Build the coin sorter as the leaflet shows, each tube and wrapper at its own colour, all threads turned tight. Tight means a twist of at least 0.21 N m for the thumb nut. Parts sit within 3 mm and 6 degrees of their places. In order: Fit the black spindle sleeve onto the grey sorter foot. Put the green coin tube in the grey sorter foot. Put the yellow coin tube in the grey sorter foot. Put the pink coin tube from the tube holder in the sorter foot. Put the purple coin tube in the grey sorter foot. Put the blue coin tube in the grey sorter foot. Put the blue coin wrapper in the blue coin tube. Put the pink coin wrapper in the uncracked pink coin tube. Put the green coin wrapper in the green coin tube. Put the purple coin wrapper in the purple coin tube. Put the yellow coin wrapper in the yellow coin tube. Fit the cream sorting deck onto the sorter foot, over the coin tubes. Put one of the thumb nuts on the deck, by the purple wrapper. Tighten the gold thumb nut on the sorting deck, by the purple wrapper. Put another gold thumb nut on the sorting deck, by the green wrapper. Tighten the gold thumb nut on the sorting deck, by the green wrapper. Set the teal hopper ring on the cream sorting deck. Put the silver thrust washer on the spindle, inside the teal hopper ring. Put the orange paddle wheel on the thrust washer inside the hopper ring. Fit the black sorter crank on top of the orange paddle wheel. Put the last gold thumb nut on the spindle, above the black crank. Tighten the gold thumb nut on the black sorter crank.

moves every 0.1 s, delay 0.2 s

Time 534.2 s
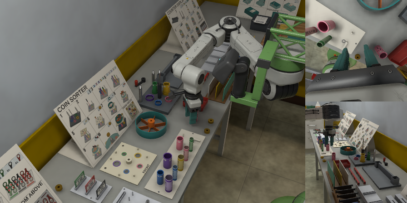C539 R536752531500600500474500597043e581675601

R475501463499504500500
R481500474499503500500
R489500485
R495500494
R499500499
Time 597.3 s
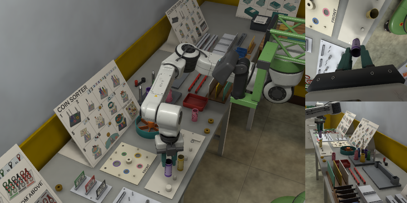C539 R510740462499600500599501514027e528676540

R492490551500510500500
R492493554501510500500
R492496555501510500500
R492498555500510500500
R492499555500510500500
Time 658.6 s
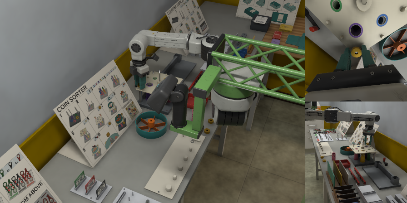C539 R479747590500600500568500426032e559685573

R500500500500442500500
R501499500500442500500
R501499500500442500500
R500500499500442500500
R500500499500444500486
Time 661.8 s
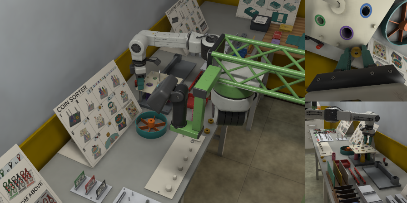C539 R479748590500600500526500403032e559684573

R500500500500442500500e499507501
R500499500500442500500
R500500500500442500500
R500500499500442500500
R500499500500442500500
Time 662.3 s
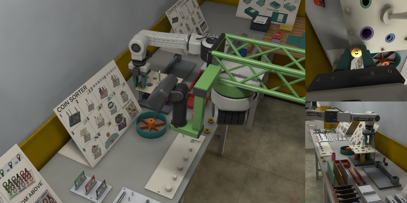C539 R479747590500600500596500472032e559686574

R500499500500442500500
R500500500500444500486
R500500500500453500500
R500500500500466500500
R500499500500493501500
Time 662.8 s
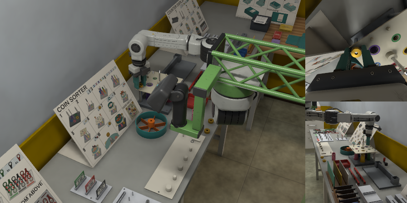C539 R479748590500600500571500570032e559687574

R500499500500521501500
R501499500500541500500
R501499500500552500500
R500499499500557500500
R500500499500558500500e499501500
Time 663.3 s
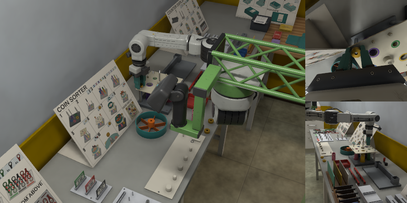C539 R479748590500600500567500574027e560687574

R500500499500558500500
R500500499500558500500
R500500499500558500500
R500500499500558500500
R499500499500558500500
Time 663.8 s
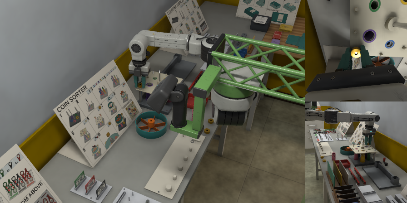C539 R479748591500600500595500468027e560686574

R499500500500556500510
R499500500500548501506
R499499500500534501500
R500499500500507500500
R500500500500479500500
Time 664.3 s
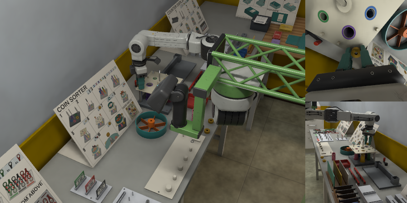C539 R479748590501600500530500405026e559684573

R500500500500459500500
R500500500500448500500
R501499500500443500500
R501499500500442500500
R500499500500442500500
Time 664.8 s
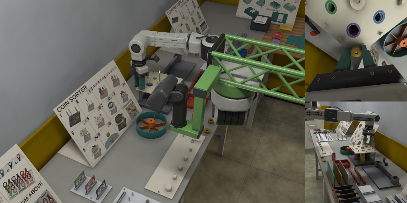C539 R479748590500600500559500420033e559685573

R499500500500442500500e500506500
R500500500500442500500
R501500500500442500500
R500499500500442500500
R500500500500444500486
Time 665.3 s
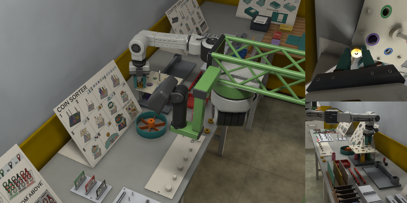C539 R479748590500600500599500514033e559687573

R500500500500453500500
R500500500500466500500
R500500500500493500500
R500499500500520500500
R500499500500541500500
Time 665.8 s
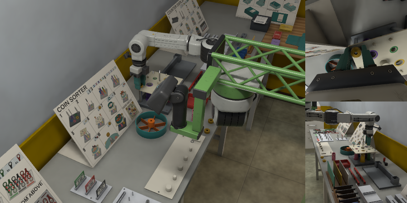C539 R479748590500600500550500587031e559688574

R500499500500553500500
R500499500500558500500
R500499500501558500500e502500500
R500499500501558500490
R500499499500558500500
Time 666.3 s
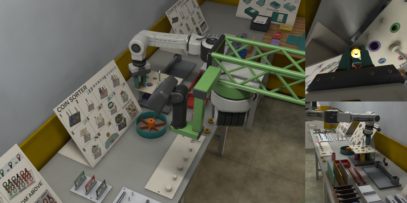C539 R479748590500600500595500531027e559686573

R500499499500558500500
R500499500500558500500
R499499500500558500500
R499499500500556500510
R499499500500547500506
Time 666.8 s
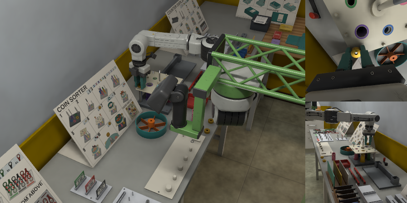C539 R479748590500600500573500431026e560685573

R499499500500536500500
R499499500500520500500
R501500500500507500500
hold
hold
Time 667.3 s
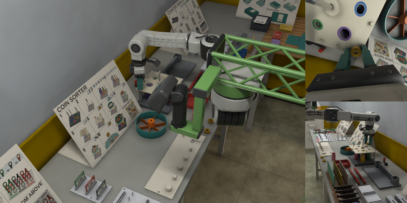C539 R479748590500600500506500400032e559684573

R500500500
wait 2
R500500500500487500500
R500500500500471500500
R500499500500457500500
R500499500500448500500
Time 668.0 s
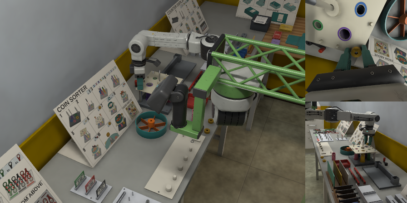C539 R479748590500600500512500401032e559684573

R500500500500443500500
R500500500500442500500
R500499499500442500500
R500499499500442500500
R500500500500442500500
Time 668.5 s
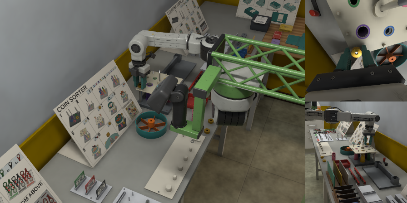C539 R479748590500600500588500452032e559685573

R501500500500442500500
R501500500500442500500
R500500500500444500486e502506500
R500499500500453500500
R500499500500467500500
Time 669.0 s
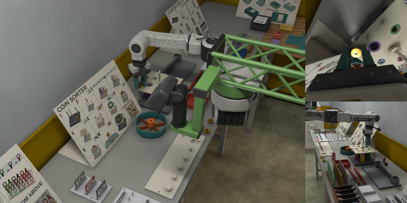C539 R479748590500600500584500555032e560686574

R500499500500493500500
R500500500500520500500
R500500500500541500500
R500500500500553500500
R500500500500557500490
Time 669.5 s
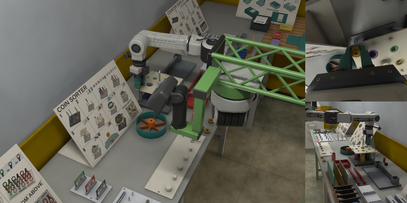C539 R479748590500600500560500580026e560688574

R500500500500558500500
R500500500500558500500
R500500500500558500500e502500500
R500500500500558500500
R500500500500558500500
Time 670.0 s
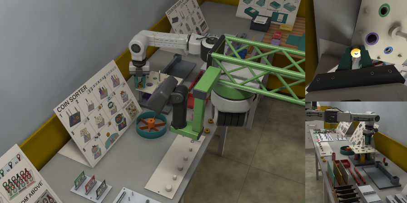C539 R479748590500600500600500500026e559686573

R500500500501558500500
R500500500501556500510
R499500500500547500506
R499500500500534501500
R500500500500507501500
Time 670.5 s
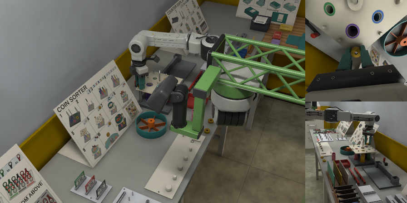C539 R479748590500600500538500408026e559684573

R501500500500480500500
R500500500500459500500
R500499500500447500500
R500499500500443500500
R500499500500442500500
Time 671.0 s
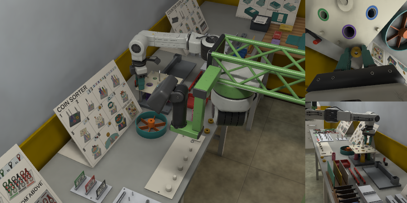C539 R479748590500600500542500409032e559684573

R500500500500442500500
R500500500500442500500e499507501
R500500500500442500500
R500500499500442500500
R500500499500442500500
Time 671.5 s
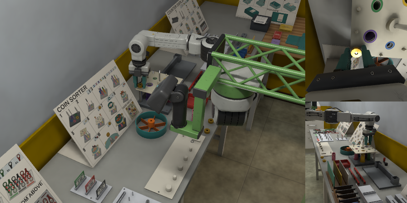C539 R479748590500600500600500493032e559687574

R500499500500444500486
R500500500500453500500
R500500500500466500500
R500500500500493500500
R500499500500521501500
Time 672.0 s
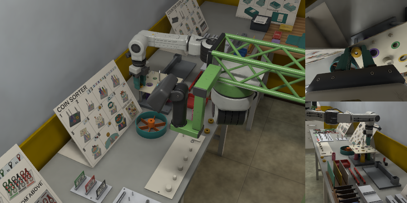C539 R479748590500600500559500581032e559688574

R500499500500541501500
R501499500500552500500
R500499500500557500500
R500499499500558500500
R500499499500558500500
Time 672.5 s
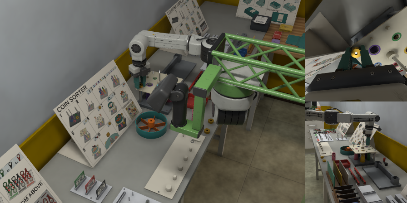C539 R479748590500600500586500551027e560687574

R500499499500558500500e499502500
R500499499500558500500
R500499499500558500500
R499499500500558500500
R499499500500556500510
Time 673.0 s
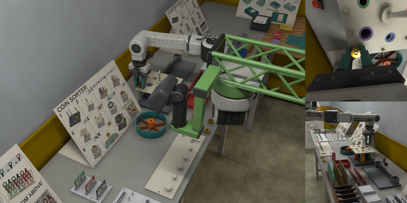C539 R479748590500600500586500449027e560687574

R499499500500548501506
R499500500500536501500
R499499500500520500500
hold
R500500500500501500500
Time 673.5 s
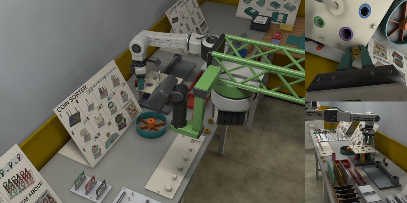C539 R479748590500600500511500401028e560685573

hold
hold
hold
hold
R501499500500486500500
R501499500500471500500
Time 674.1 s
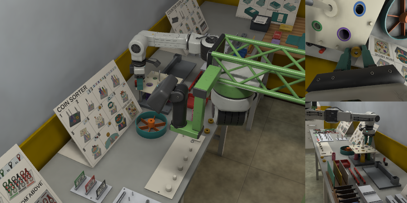C539 R479748590500600500505500400033e559685573

R500500500500458500500
R499500500500448500500
R500500500500443500500
R500499500500442500500
R500500500500442500500
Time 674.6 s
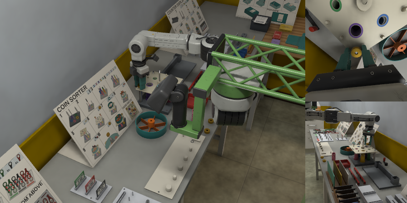C539 R479748590500600500568500427033e559686573

R500500500500442500500
R500500500500442500500
R500499499500442500500
R500499499500442500500
R501499500500444500486
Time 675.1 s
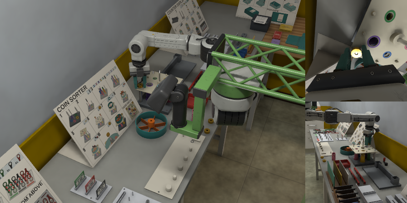C539 R479748590500600500599500515033e559687574

R501500500500453500500
R500500500500466500500
R500500500500493500500
R500499500500521500500
R500499500500541500500e500501500
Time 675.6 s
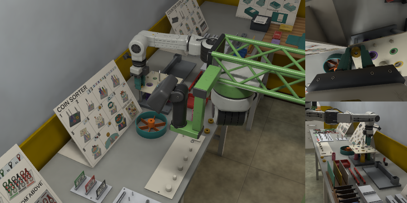C539 R479748590500600500549500587027e559687574

R500499500500553501500
R500499500500557500500
R500499500500558500500
R500499500500558500500
R500499500500558500500
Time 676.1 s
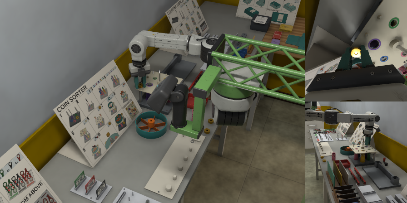C539 R479748590500600500598500521027e560687574

R500499500501558500500
R500499500501558500500
R500499500500558500500e500500500
R500499500500556500510
R500499500500547500505
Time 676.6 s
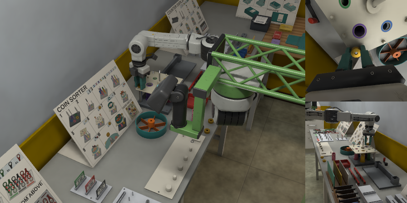C539 R479748590500600500565500424027e559685573

R500499500500534500500
R500499500500507500500
R500500500500480500500
R500500500500459500500
R500500500500447500500
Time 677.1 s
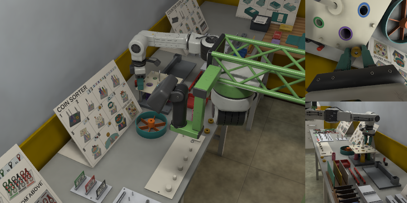C539 R479748590500600500519500402032e559685573

R500500500500443500500
R500500500500442500500
R500499500500442500500
R501499500500442500500
R501500500500442500500
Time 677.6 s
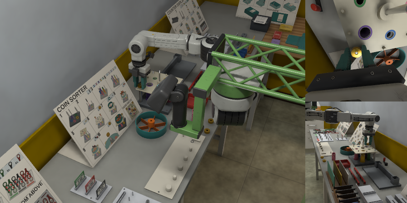C539 R479748590500600500592500462032e559686573

R500500499500442500500
R500500499500442500500
R500499500500444500486
R500499500500453500500
R500499500500466500500
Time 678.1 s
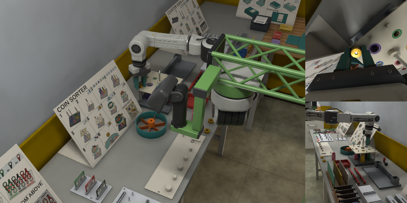C539 R479748590500600500578500563032e560687574

R500500500500493500500
R500500500500520500500e501503500
R500500500500540500500
R500500500500552500500
R500500500500556500500
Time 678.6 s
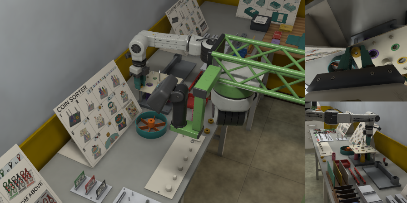C539 R479748590500600500566500575027e560688574

R500500500500556500500
R500500500500557500500
R500500500500557500500
R500500500500556500500
R500500500500555500500
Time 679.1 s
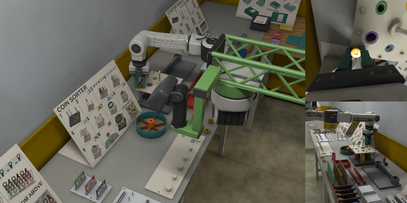C539 R479748590500600500598500481027e560686574

R500500500500547500500e500500500
R499500500500538500500
R499500500500533500500
R499500500500532500510
R500500500500532500505
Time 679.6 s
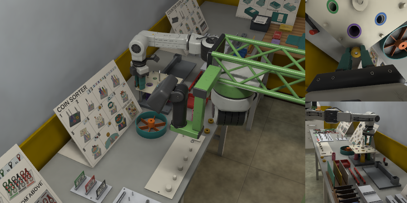C539 R479748590500600500549500413027e560686573

R500500500500530500500
R499500500500519500500
hold
hold
R501499500
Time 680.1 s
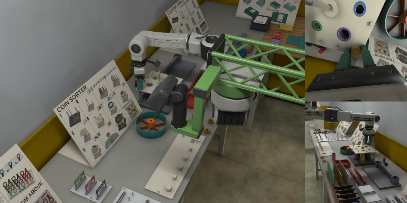C539 R479748590500600500505500400032e559685573

hold
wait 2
R500500500500486500500
R500500500500471500500
R500500500500457500500
R500499500500448500500
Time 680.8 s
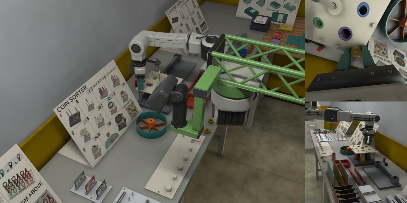C539 R479748590500600500513500401032e559685573

R500499500500444500500
R500500500500442500500
R500500500500442500500
R500500500500442500500
R500500499500442500500
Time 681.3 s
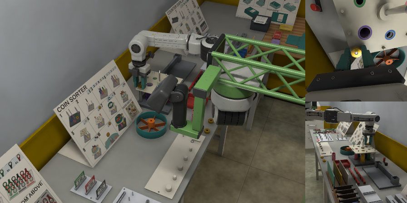C539 R479748590500600500592500462032e559686573

R500500499500442500500e502505500
R500499500500442500500
R501499500500444500486
R500499500500453500500
R500500500500466500500
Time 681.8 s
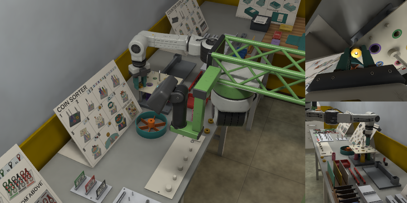C539 R479748590500600500578500563032e559688574

R500500500500493500500
R500500500500519500500
R500500500500531500500
R500500500500533501500
R500499500500533500500
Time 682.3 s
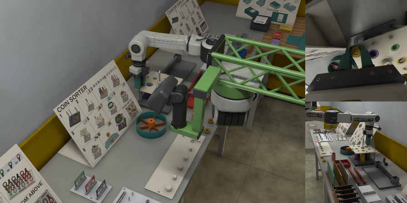C539 R479748590500600500565500576027e559688574

R500499500500532500500
R500499500500532500500
R500499500500533500500
R500499500500533500500e501501500
R500499500500533500500
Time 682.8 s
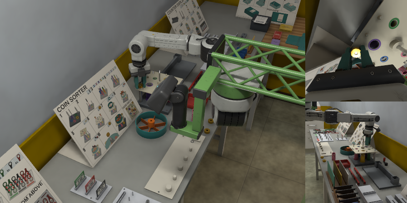C539 R479748590500600500597500526027e559687573

R500499500500533500500
R500499499500533500500
R500499499500533500500
R500500500500533500500
R500500500500533500500
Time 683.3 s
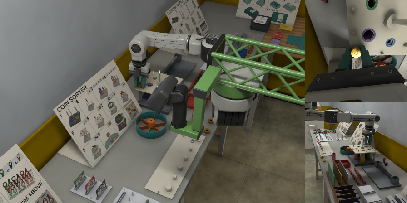C539 R479748590500600500594500467027e559686573

R500500500500531500490
R500500500500520500500
R500500500500508500500
hold
hold
